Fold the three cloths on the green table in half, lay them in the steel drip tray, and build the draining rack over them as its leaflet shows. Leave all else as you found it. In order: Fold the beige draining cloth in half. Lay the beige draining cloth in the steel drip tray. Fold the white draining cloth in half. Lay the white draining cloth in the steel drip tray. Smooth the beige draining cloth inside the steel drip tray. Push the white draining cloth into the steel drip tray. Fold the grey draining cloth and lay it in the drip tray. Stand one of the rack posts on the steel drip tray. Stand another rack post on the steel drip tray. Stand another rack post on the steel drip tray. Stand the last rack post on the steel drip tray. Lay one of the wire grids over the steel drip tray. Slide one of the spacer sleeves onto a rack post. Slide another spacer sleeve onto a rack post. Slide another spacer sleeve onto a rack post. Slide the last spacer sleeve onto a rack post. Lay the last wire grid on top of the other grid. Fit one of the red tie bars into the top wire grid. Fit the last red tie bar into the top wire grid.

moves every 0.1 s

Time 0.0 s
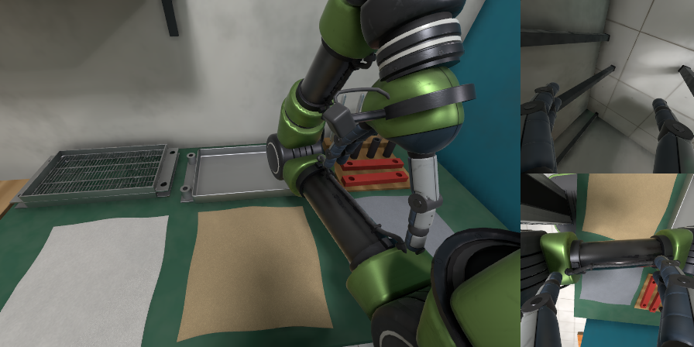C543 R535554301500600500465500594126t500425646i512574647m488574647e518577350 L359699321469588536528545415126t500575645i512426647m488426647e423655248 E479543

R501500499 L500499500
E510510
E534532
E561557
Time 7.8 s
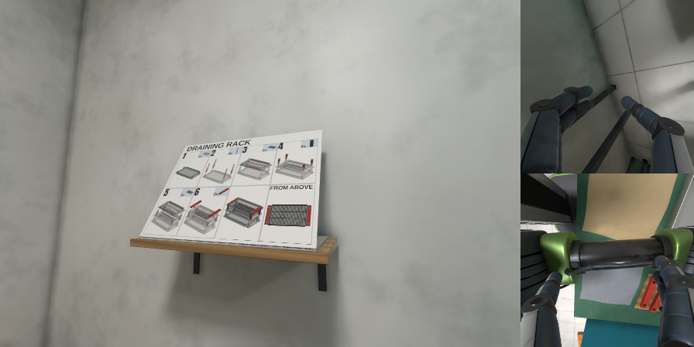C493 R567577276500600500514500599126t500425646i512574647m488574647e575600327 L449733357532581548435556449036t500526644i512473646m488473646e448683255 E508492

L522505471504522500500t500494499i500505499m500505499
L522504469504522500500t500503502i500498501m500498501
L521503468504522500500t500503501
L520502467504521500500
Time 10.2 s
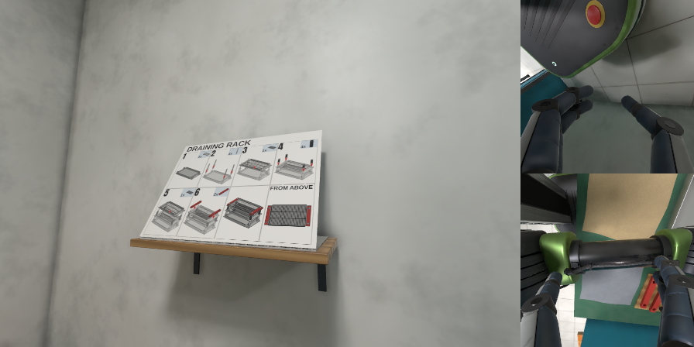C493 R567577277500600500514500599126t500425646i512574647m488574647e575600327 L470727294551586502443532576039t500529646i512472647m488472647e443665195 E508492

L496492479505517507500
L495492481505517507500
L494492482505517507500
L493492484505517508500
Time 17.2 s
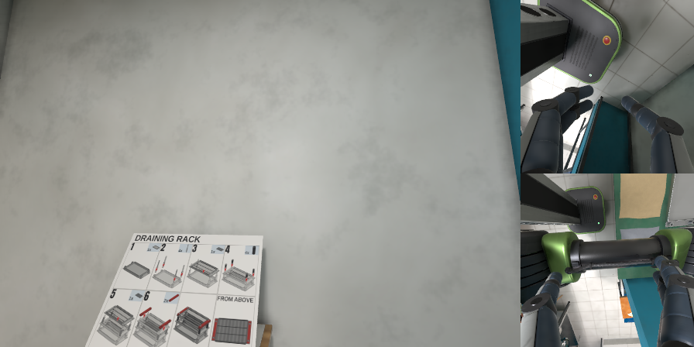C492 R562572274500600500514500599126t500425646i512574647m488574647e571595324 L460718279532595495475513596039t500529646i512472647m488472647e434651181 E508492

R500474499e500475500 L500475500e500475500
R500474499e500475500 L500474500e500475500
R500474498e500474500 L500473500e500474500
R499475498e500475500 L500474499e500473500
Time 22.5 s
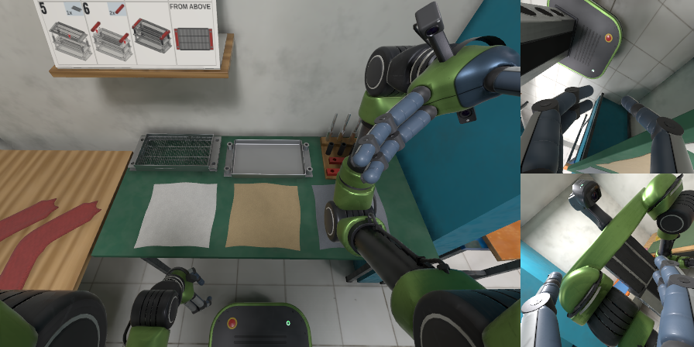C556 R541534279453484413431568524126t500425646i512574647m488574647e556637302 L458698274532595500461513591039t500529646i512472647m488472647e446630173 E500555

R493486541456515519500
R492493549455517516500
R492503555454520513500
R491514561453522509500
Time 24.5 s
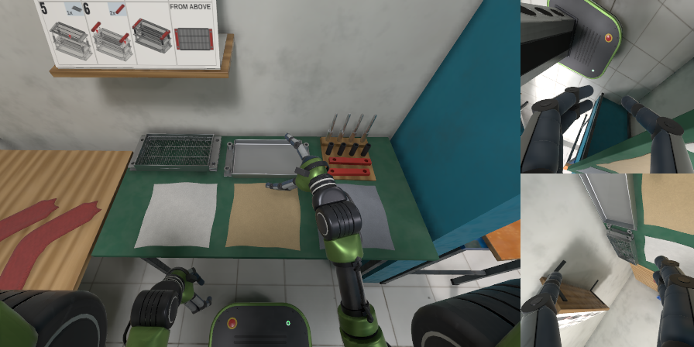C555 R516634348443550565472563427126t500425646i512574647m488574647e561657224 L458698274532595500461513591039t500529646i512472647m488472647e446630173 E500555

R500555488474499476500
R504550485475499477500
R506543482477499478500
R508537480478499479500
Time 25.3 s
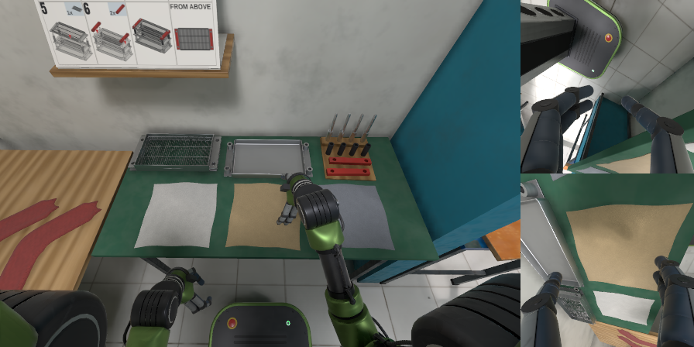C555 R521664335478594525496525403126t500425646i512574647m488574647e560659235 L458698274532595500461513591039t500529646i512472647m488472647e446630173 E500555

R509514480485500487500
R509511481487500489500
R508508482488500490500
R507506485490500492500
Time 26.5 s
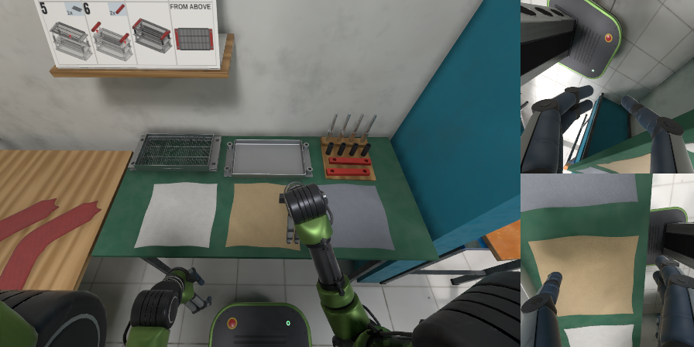C555 R526669324500600500499500400126t500425646i512574647m488574647e558659240 L458698274532595500461513591039t500529646i512472647m488472647e446630173 E500555

Rt500507500i500493500m500493500 L500495504500501501500
Rt500512500i500488500m500488500 L500490508500502501500
Rt500511500i500489500m500489500 L499485514500503502500
Rt500511499i500490499m500490499 L499482517500504503500
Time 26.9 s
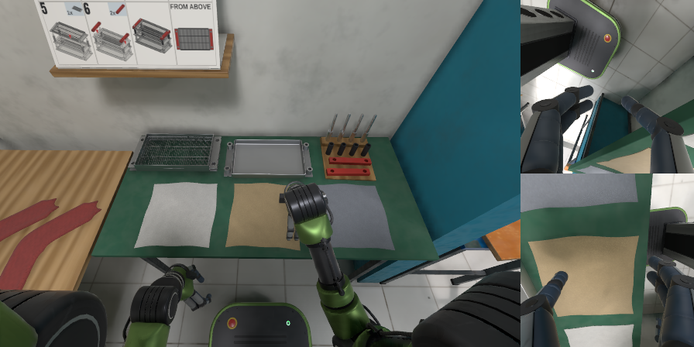C555 R526669324500600500499500400111t500435646i512563647m488563647e558659240 L458695277531595500463513592039t500529646i512472647m488472647e446632175 E500555

Rt500511500i500489500m500489500 L500480520500505504500
Rt500511500i500489500m500489500 L501479522500506505500
Rt500512500i500488500m500488500 L502479525500507505500
Rt500511500i500489500m500489500 L503480527500508506500
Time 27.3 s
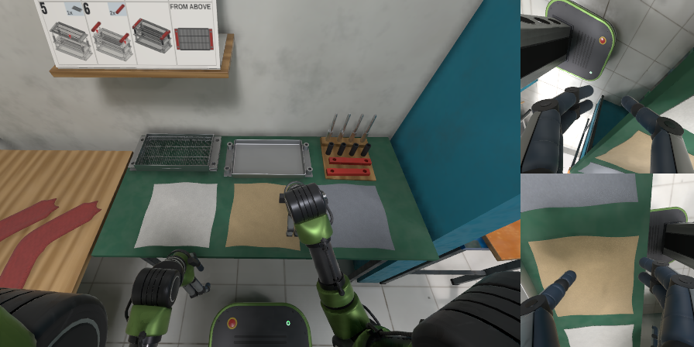C555 R526669324500600500499500400086t500448646i512551647m488551647e558659240 L458689284526597498468511594039t500529646i512472647m488472647e442639183 E500555

Rt500511500i500489500m500489500 L505480530500508506500
Rt500512500i500488500m500488500 L507481532500508506500
Rt500512500i500488500m500488500 L510482535501509507500
Rt500512500i500488500m500488500 L513483537501510507500
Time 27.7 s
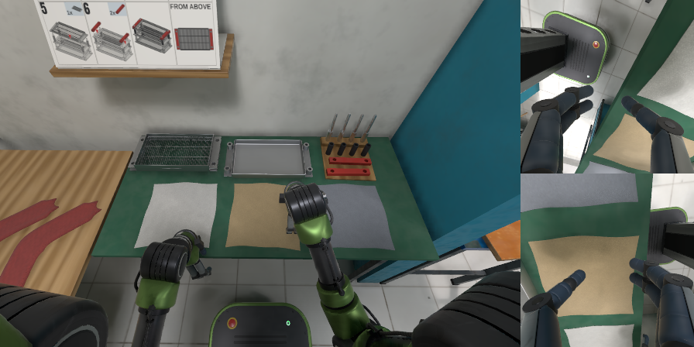C555 R526670324500600500499500400062t500460646i512539647m488539647e558659240 L459683293519598496476509597039t500529646i512472647m488472647e440648198 E500555

Rt500503500i500498500m500498500 L517483539502510507500
Rt500511497i500491498m500491498 L520483540502510507500
Rt500502499i500498499m500498499 L523484539502509507500
Rt500511497i500491498m500491498 L526484538502509507500
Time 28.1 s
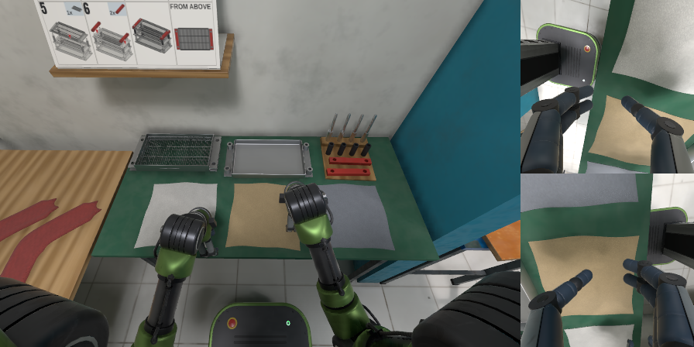C556 R526670323500600500499500400043t500470645i512530646m488530646e558659240 L464678306511599496487505599039t500529646i512472647m488472647e440656217 E500555

Rt500499501i500499501m500499501 L528484536503509506500
Rt500505500i500496500m500496500 L529484534503508505500
Rt500496502i500501501m500501501 L527485529503507505500
L524487523502506504500
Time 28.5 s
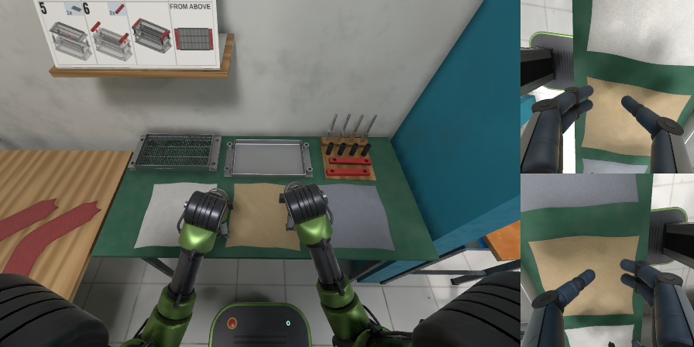C556 R526670323500600500499500400035t500474645i512526646m488526646e558659240 L474672320502600499497501600039t500529646i512472647m488472647e444659235 E500555

L516491514
hold
Ri500501500m500501500 L503498501
hold
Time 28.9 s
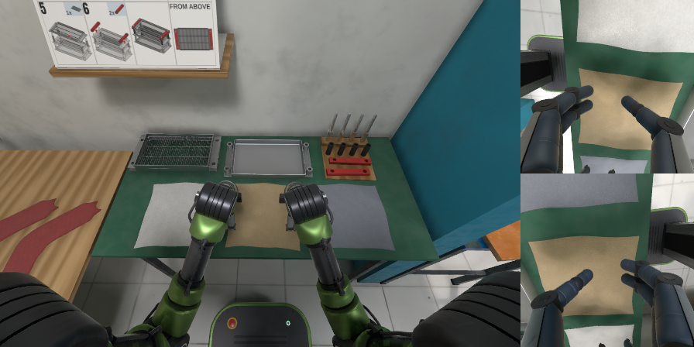C556 R526670323500600500499500400039t500471646i512527646m488527646e558659240 L478670324500600499501501600039t500529646i512472647m488472647e447659240 E500555

hold
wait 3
R500499498
hold
hold
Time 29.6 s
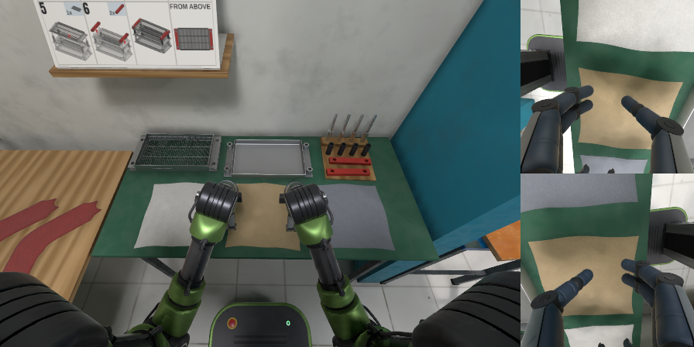C556 R526669323500600500499500400040t500471646i512528646m488528646e558659240 L478670324500600499501501600039t500529646i512472647m488472647e447659240 E500555

hold
B501500500
B509498498
B522495496
B533493495
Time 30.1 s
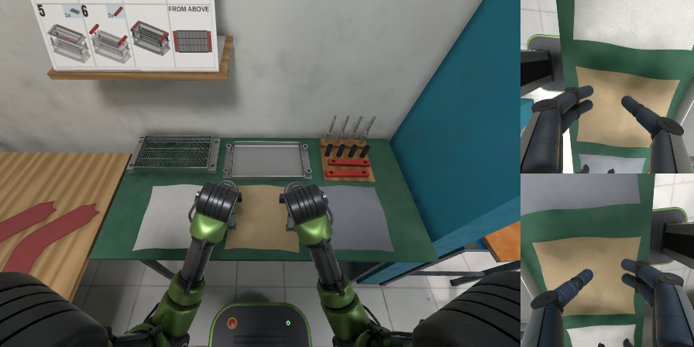C555 R527669325500600500499500400040t500471646i512528646m488528646e559659243 L479669326500600500501500600039t500529646i512472647m488472647e448659244 E500555

B535493495
B527495495
B513498498
hold
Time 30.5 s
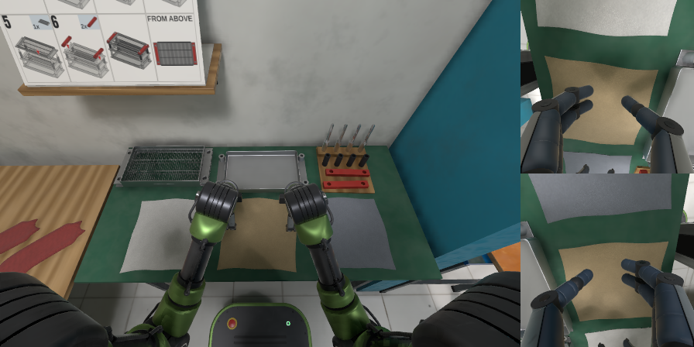C556 R523668325500600499499499400040t500471646i512528646m488528646e554657239 L476668326500600498501502600039t500529646i512472647m488472647e443657241 E500555

hold
hold
hold
hold
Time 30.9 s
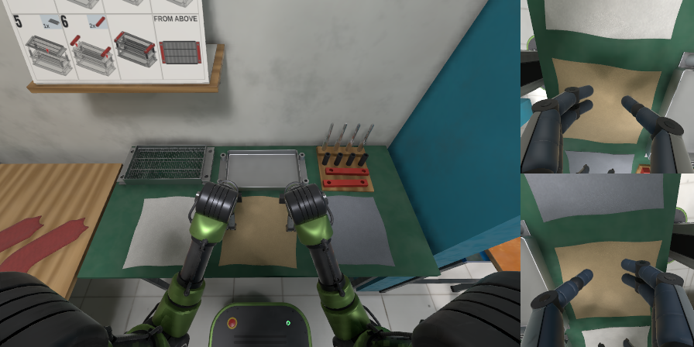C554 R530669331500600500499500400040t500471646i512528646m488528646e562659248 L483670332500600500501500600039t500529646i512472647m488472647e450659249 E500555

hold
hold
hold
hold
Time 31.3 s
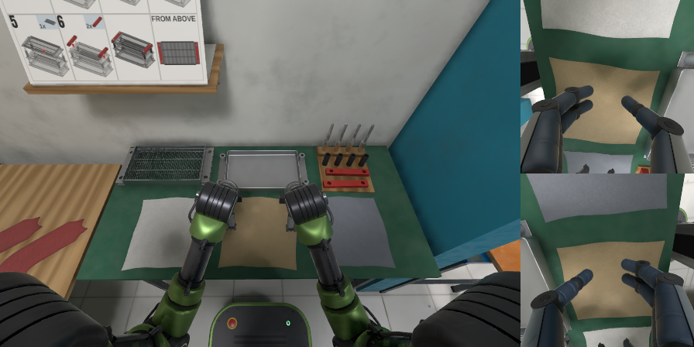C555 R523669326500600500499500400040t500471646i512528646m488528646e555658243 L475669327500600499501501600039t500529646i512472647m488472647e443658244 E500555

hold
hold
hold
R500505498 L500505499
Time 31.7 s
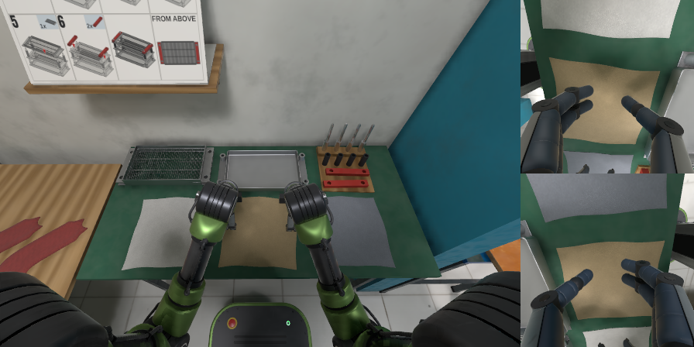C555 R530670330500600500499500400040t500471646i512528646m488528646e561659246 L482670331500600499501501600039t500529646i512472647m488472647e450659248 E500555

R500510497 L500510498
R500518497 L500517497
R500522498 L500522498500501500500
R501526498499501500500 L500526498
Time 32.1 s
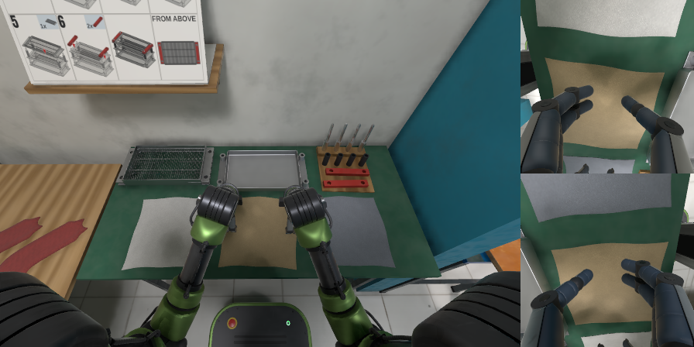C555 R530675330500600499498499400040t500471646i512528646m488528646e563659244 L482675331500600499501501600039t500529646i512472647m488472647e449659245 E500555

R501527498 L501527498
R501527497 L501527498
R500526497 L501526498500500500500
R500523497 L500522498
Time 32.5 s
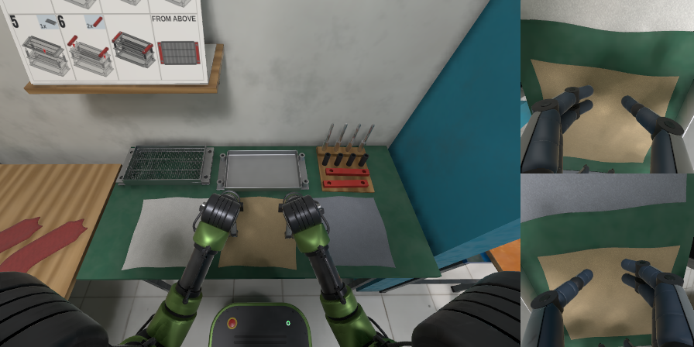C555 R530683329500600498498498400040t500471646i512528646m488528646e565659240 L483683330500600499502501600039t500529646i512472647m488472647e447659241 E500555

R500519498500500500500 L500518498500501500500
R500511499 L500512498
hold
hold
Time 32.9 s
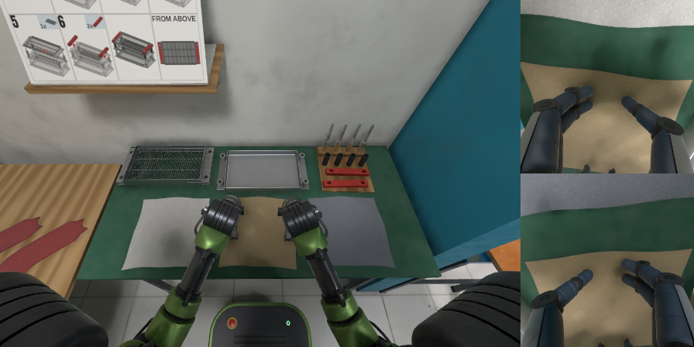C555 R530689329500600498498498400040t500471646i512528646m488528646e565658238 L483689330500600499503501600039t500529646i512472647m488472647e446659240 E500555

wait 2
R500500499
R500502499 L500501499
R500503499 L500502499
R500503499 L500503499
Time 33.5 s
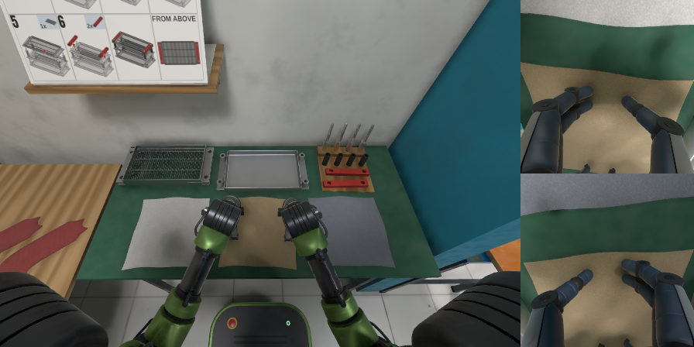C555 R530689329500600498498498400040t500471646i512528646m488528646e566658238 L483689330500600499503501600039t500529646i512472647m488472647e446659239 E500555

R500503499 L500503499
R500503499 L500503499
R500503499 L500503499
R500503499 L500503499
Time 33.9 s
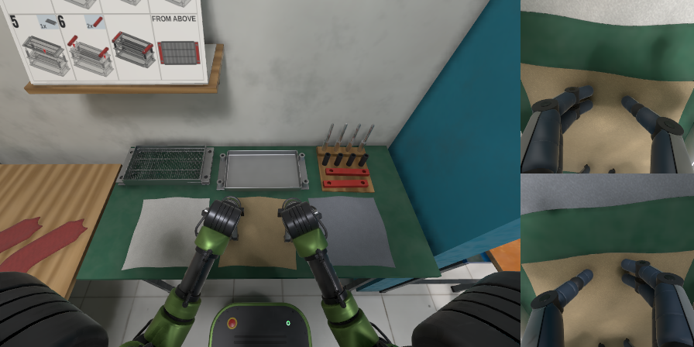C555 R530691329500600499498499400039t500471646i512528646m488528646e566658237 L483691330500600499503501600039t500529646i512472647m488472647e446659239 E500555

R500504498 L500503499
L500503499
R500503498
hold
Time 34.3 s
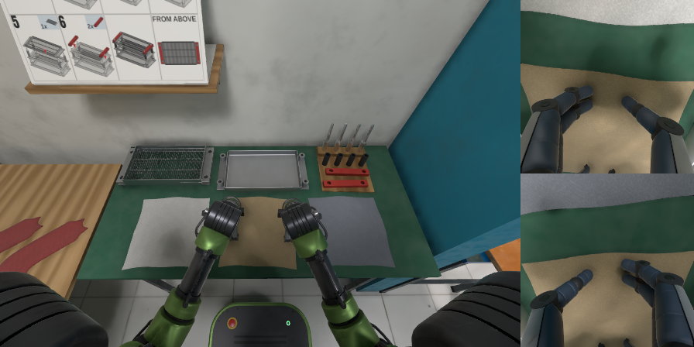C555 R530691329500600499498499400040t500471645i512527646m488528646e566658237 L483691331500600499503501600039t500529645i512472647m488472647e446659239 E500555

R500502499
hold
Ri500501501
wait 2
Rt500505500i500495500m500496500 Lt500495500i500505500m500505500
R500503499
Ri500495500m500496500 Lm500506500
Rt500500499i500494500m500496500 Lt500501500i500506500m500506500
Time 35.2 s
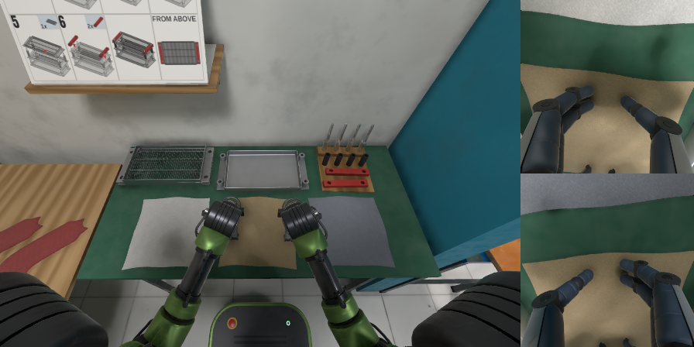C555 R530691329500600499498499400036t500472646i512525647m488524646e566658238 L483691331500600499503501600036t500527646i512473647m488475647e446659239 E500555

Rm500496500 L500502499t500501500m500506500
R500502499i500494500m500496501 Li500502500m500506500
Ri500499499m500496500 Li500501499m500507499
Rt500499501m500495500 Lm500507499
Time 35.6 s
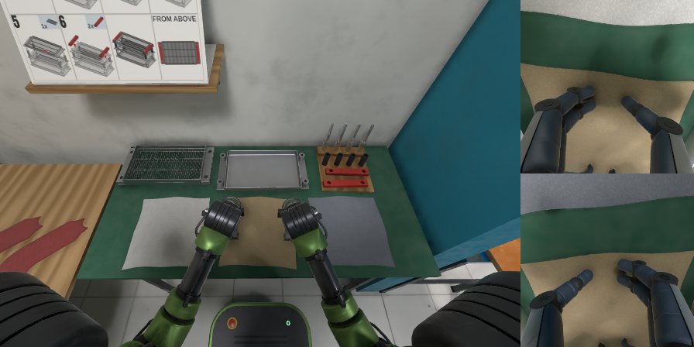C555 R530691329500600499498499400034t500471645i512523647m488521647e566658238 L483691330500600499503501600035t500528646i512475647m488477648e446659240 E500555

R500503500m500494500 Lt500495499i500505499m500506498
Lt500486496i500512497m500513496
Ri500501501m500494500 Lt500478492i500518495m500518493
Rt500501500m500498499 Lt500477491i500518494m500517494
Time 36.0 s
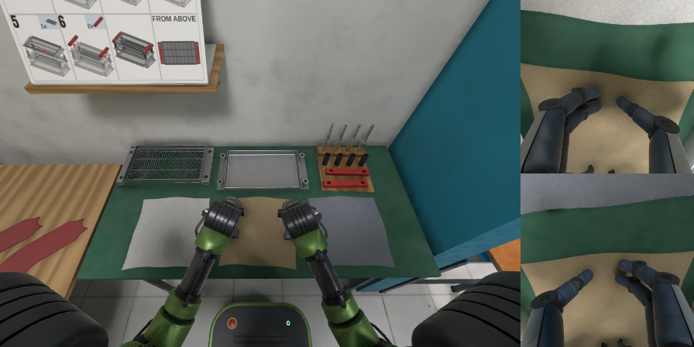C555 R530691329500600499498499400032t500471645i512523646m488518647e566658237 L483691330500600499503501600014t500517642i512484644m488488644e446659239 E500555

R501502500t500509498i500494499m500492497 L500501500t500484493i500514495m500513495
Rt500518494i500486496m500485494 Lt500491497i500509497m500509498
R500500500500500500500t500524491i500481493m500482492 L500500500t500512508i500492506m500492506
Rt500519492i500483494m500485494 Lt500510508i500494506m500494506
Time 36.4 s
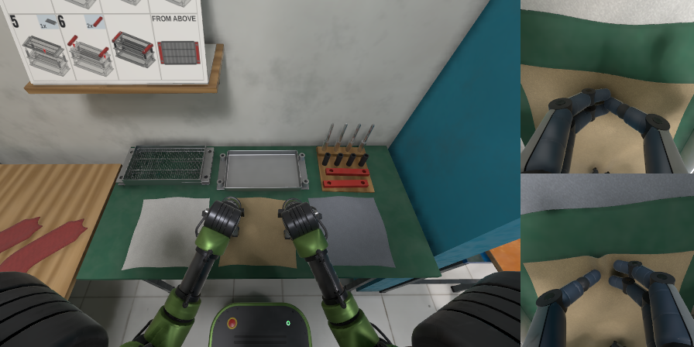C555 R530691329500600498498498400006t500486641i512513644m488505642e566658237 L483692330500600499503501600000t500506639i512495642m488497642e446659239 E500555

Rt500512496i500488497m500489497 Lt500508507i500496505m500496505
Rt500507499 Lt500501502i500500502m500501502
Rt500507499i500493499m500491498 Lt500498501i500502501m500503501
Rt500509497i500492497m500490496 Lt500499501i500500501m500501501
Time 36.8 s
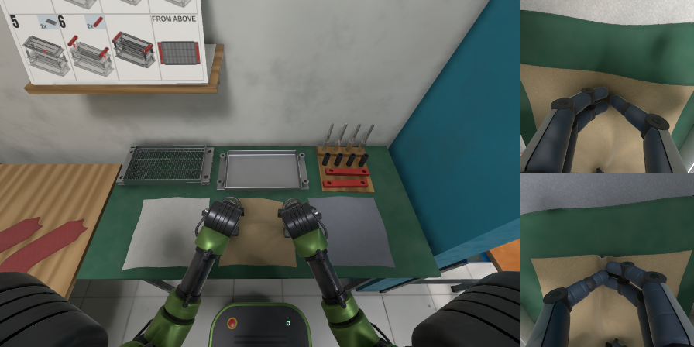C555 R530691329500600499498499400000t500493640i512506643m488501643e566658237 L483691330500600499503501600001t500512645i512493646m488495646e446659239 E500555

Rt500510496i500491497m500489496 L500501499t500510500i500486500m500483500
R500500499m500489495 L500500499t500521500i500476500m500473499
Rt500509496i500493497m500489495 L500498499t500532499i500469499m500461497
Rt500510496m500489495 L499496499499500500500t500541497i500460497m500456495
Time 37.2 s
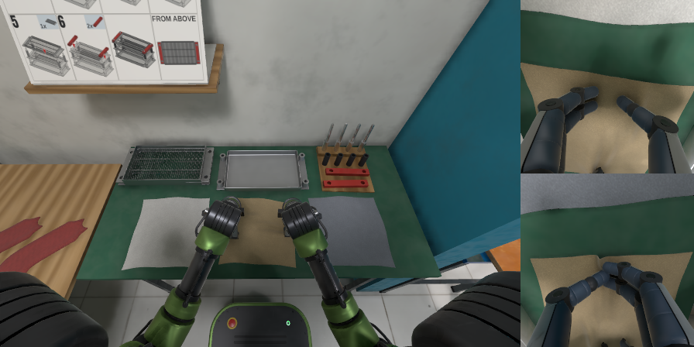C555 R530691329500600499498499400000t500494640i512502642m488499643e566658237 L483691330500600499503501600036t500528645i512475646m488473646e446659239 E500555

Ri500493497 L499495499t500539495i500465497m500473499
Rm500489495 L500494499t500516499i500485500m500490501
Rt500510495m500488494 L500494499t500498502i500500502m500502503
Rt500511495i500492497 L500495499499500500500t500489503i500507502m500505502
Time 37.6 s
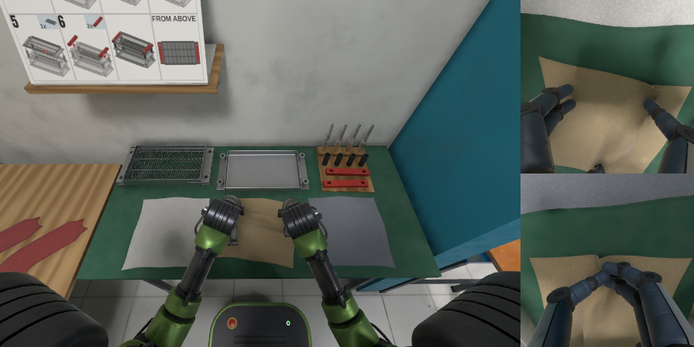C555 R530691329500600499498499400000t500495640i512502642m488499644e566658237 L483689330500600498503502600092t500558643i512447645m488449645e446659240 E500555

Rm500488494
hold
Rm500487493
Rt500512494i500492496
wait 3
Ri500491496
L500499499
hold
Rm500487493
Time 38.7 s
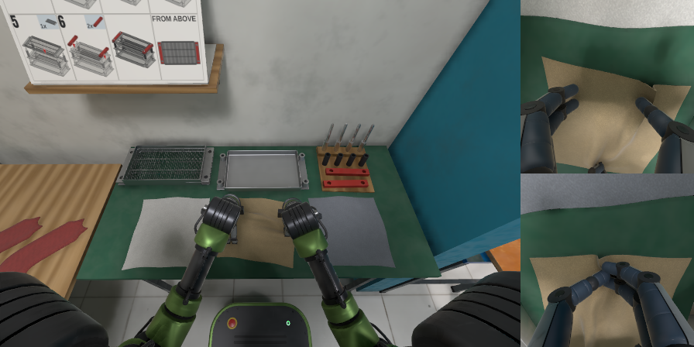C555 R530691329500600499498499400000t500495641i512501643m488498644e566658237 L483688330500600497503503600080t500549645i512452646m488452646e446659240 E500555

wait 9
L500501499
L500503499
L500504499
L500504499
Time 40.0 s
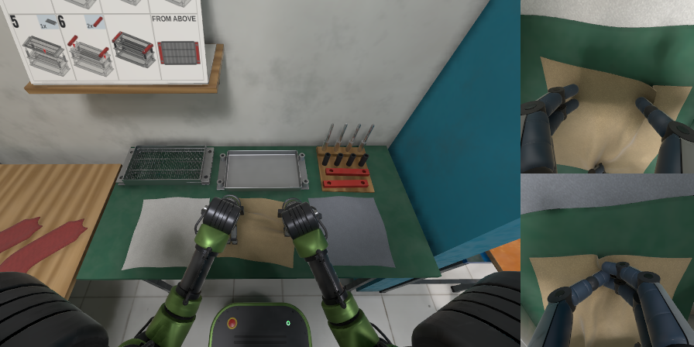C555 R530691329500600499498499400000t500495641i512501643m488498644e566658237 L483689330500600497503503600080t500549645i512452646m488452646e446659240 E500555

L500504499
L500504499
L500504499
L500504499
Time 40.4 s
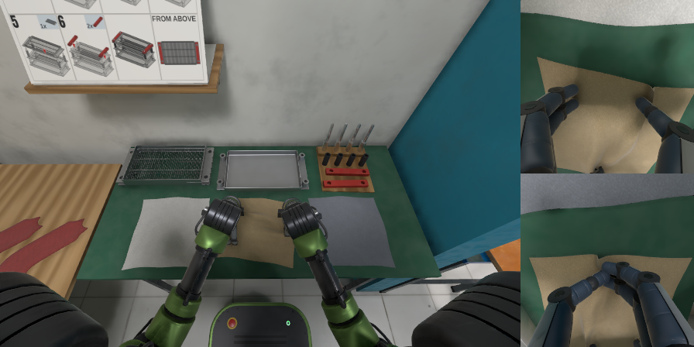C555 R530691329500600499498499400000t500495641i512501643m488498644e566658237 L483691330500600497503503600080t500549645i512452646m488452646e446659240 E500555

L500504499
L500504499
Lt500500501
hold
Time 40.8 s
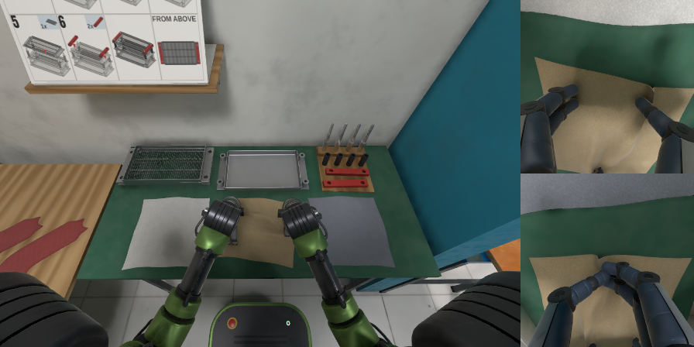C555 R530691329500600499498499400000t500495641i512501643m488498644e566658237 L483691330500600498503502600080t500549645i512452646m488452646e446659239 E500555

Lt500500501
L500503499
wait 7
Lt500495500i500506500m500506500
Lt500488500i500512500m500512500
Li500512500m500512500
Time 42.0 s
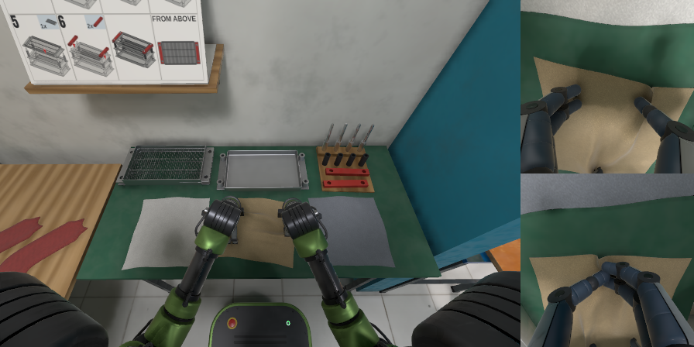C555 R530691329500600499498499400000t500495641i512501643m488498644e566658237 L483691331500600498503502600071t500546645i512457646m488458646e446659239 E500555

Lt500488500i500512500m500512500
L500503497t500488500i500512500m500512500
Lt500488500i500512500m500512500
Lt500488500i500512500m500505500
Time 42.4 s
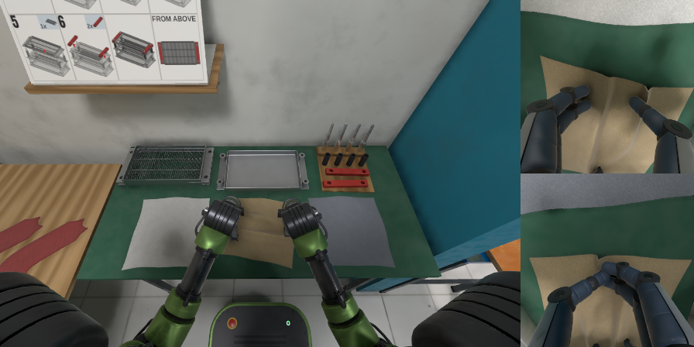C555 R530691329500600499498499400000t500495641i512501643m488498644e566658237 L483691331500600498503502600052t500539646i512468647m488472647e446659239 E500555

Lt500488500i500505500m500505500
Lt500488500i500505500m500503500
Lt500498500i500501500m500501500
L500503497t500489497i500510498m500508498
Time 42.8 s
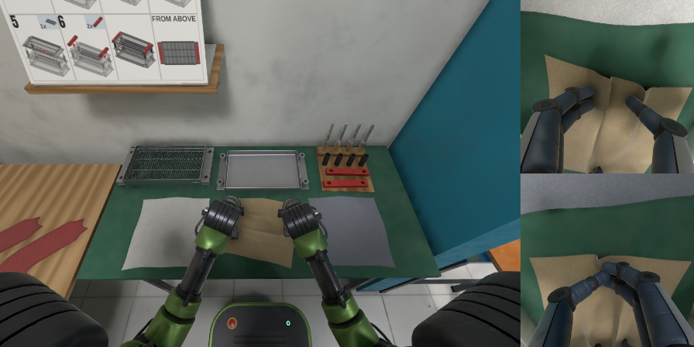C555 R530691329500600499498499400000t500495641i512501643m488498644e566658237 L483691331500600499503501600044t500535646i512473647m488474646e446659239 E500555

Lt500480494i500516496m500515496
Lt500474492i500520494m500519494
Lt500479493i500517495m500516495
L500502499t500490498i500510498m500510498
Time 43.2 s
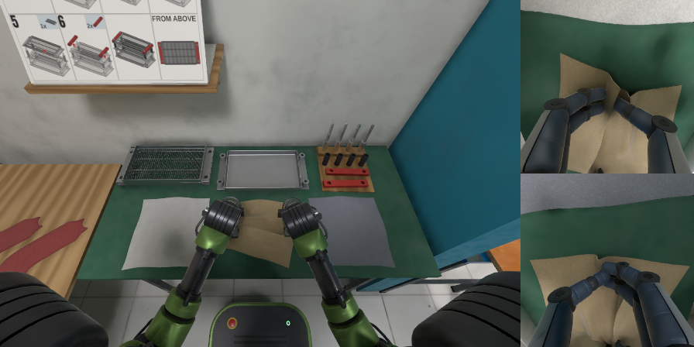C555 R530691329500600499498499400000t500495641i512501643m488498644e566658237 L483692330500600497503503600002t500511639i512492642m488492641e446659239 E500555

Lt500500502i500503501m500503501
L500502499t500504504i500499502m500500502
Lt500505503i500498502m500499502
Lt500505503i500498502m500498503
Lt500506503i500498502
L499503499t500506503i500497502m500497502
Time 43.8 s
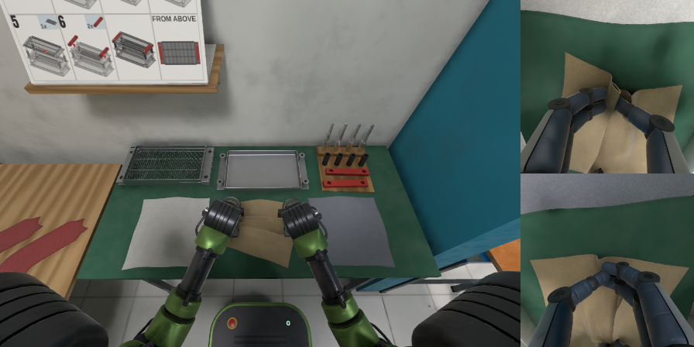C555 R530691329500600499498499400000t500495641i512501643m488498644e566658237 L483692330500600497503503600004t500514642i512492644m488493644e446659240 E500555

Lm500497502
Lt500506503i500497502
Lt500507503
hold
Lm500497502
hold
R500498500
R499494499
R498490498
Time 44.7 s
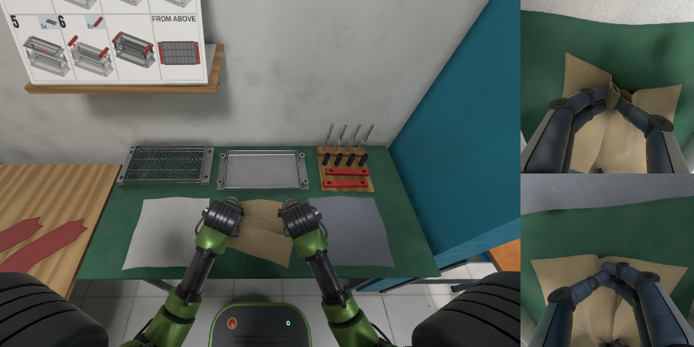C555 R530690329500600499498499400000t500495641i512501643m488498644e566658238 L483691330500600497503503600004t500514642i512492645m488493645e446659240 E500555

R497486498499500500500m500486493
R498485498
R498486498
R498490498
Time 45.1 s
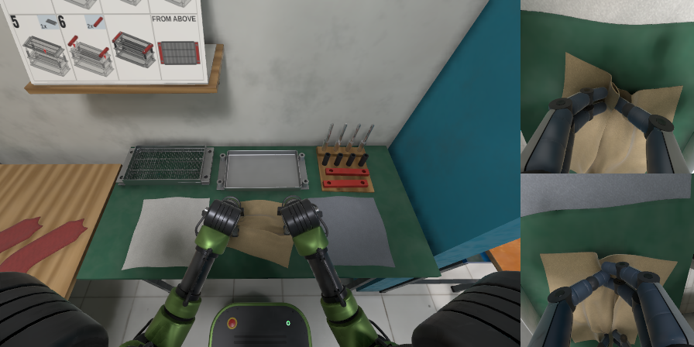C555 R529686328500600498498498400000t500495641i512501643m488498644e565659239 L483691330500600497503503600004t500514643i512492645m488493645e446659240 E500555

Rt500513494
hold
R500499500i500491496
hold
Ri500490495m500486492
Rt500513493
Lt500509503i500493502m500493502
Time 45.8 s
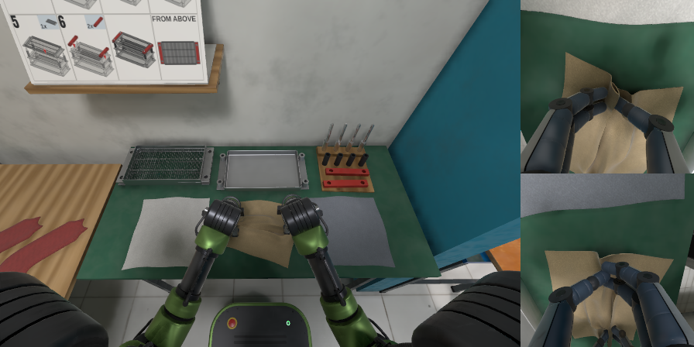C555 R529684328500600498498498400000t500496641i512501643m488498645e565659240 L483691330500600497503503600004t500514643i512492645m488493645e446659240 E500555

L499504498t500521504i500479504m500479504
L499504496t500533503i500466503m500466503
L500504495t500534503i500461502m500461502
L500506494t500535500i500463499m500463499
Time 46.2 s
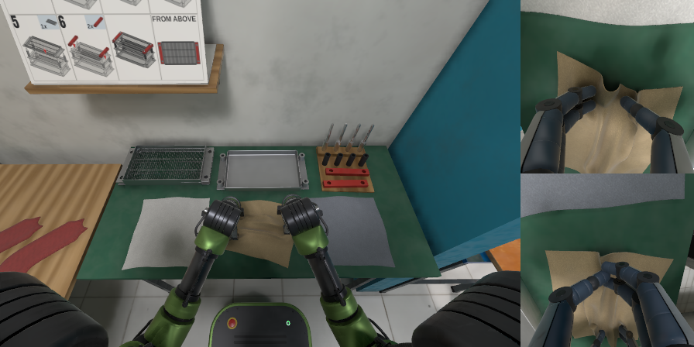C555 R529684328500600498498498400000t500496641i512501643m488498645e565659240 L483691330500600498503502600033t500527644i512476647m488477647e446659239 E500555

L500506495t500532499i500469497m500468497
L500506496t500531498i500477496m500476496
L499506498t500528497i500494499m500492498
L499506498t500523497i500501501m500504501
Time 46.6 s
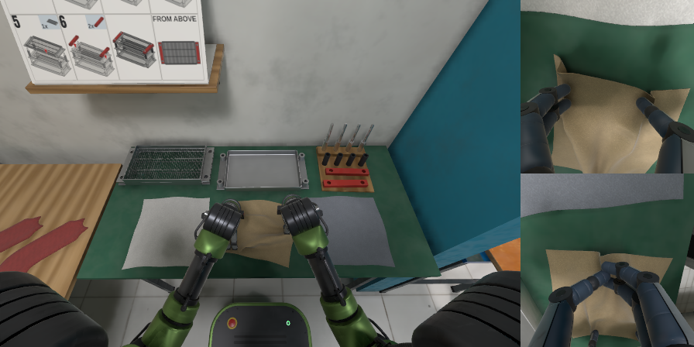C554 R529684328500600498498498400000t500496641i512501643m488498645e565659240 L483691328500600498503502600094t500552645i512441645m488441645e445658238 E500555

L500505498i500506502m500508502
L500504497t500496501i500506502
L500503497t500482502i500511502m500511502
L500502497t500471500i500517501m500517501
